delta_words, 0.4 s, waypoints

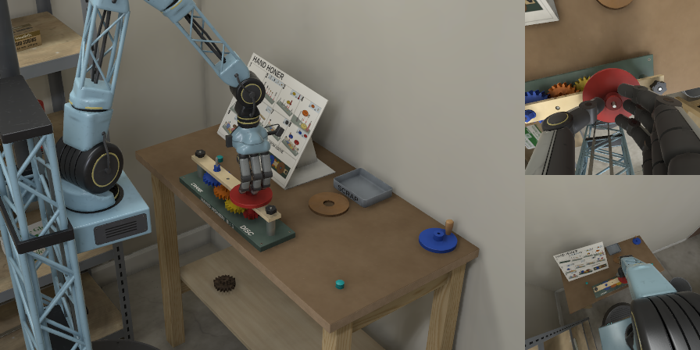R -38 1186 1866, 2 100 -9, 35 -9 -93, 31, tips 0 -26 176, 30 17 176, 0 29 179, -30 16 176. Base. Camera 1321, 0 53 85, 100 0 0

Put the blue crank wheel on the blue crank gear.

R right 21 up 42 near 4 tipaway 1 ccw 25 open 19t500490500i500517502m500508499r500518502 B500500500
